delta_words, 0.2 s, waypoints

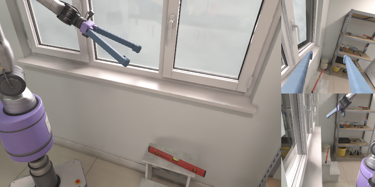R -35 495 1061, 86 43 -28, -27 -9 -96, 190. Camera 1853, 1 58 82, 100 -1 0

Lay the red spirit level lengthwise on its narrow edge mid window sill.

R right 0
